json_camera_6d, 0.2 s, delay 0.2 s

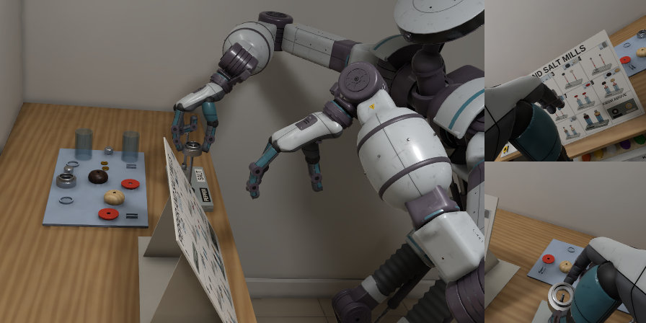R -131 -44 1601, -6 100 6, -97 -4 -23, 29, tips 22 24 153, 22 90 155, 9 56 79. L 89 49 1262, -13 90 42, 94 -2 33, 119, tips 22 14 152, 30 -130 154, 6 -130 154. Base. Camera 809, 13 -90 -42
{"right": {"position": [-0.131, -0.044, 1.601], "rotation": [0.231, 0.072, -0.970, -0.971, -0.041, -0.234], "gripper": 0.029, "thumb": [0.022, 0.024, 0.153], "index": [0.022, 0.090, 0.155], "middle": [0.009, 0.056, 0.079]}, "left": {"position": [0.089, 0.049, 1.262], "rotation": [-0.304, -0.437, 0.847, 0.943, -0.015, 0.331], "gripper": 0.119, "thumb": [0.022, 0.014, 0.152], "index": [0.030, -0.130, 0.154], "middle": [0.006, -0.130, 0.154]}, "base": [0.000, 0.000, 0.000]}

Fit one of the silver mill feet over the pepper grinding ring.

{"right": {"position": [-0.138, 0.011, 1.627], "rotation": [0.231, 0.071, -0.970, -0.971, -0.041, -0.235], "gripper": 0.014, "thumb": [0.024, 0.038, 0.150], "index": [0.024, 0.076, 0.153], "middle": [0.009, 0.056, 0.079]}, "left": {"position": [0.090, 0.049, 1.262], "rotation": [-0.304, -0.436, 0.847, 0.944, -0.015, 0.331], "gripper": 0.119, "thumb": [0.022, 0.014, 0.152], "index": [0.030, -0.130, 0.154], "middle": [0.006, -0.130, 0.154]}, "base": [0.000, 0.000, 0.000]}
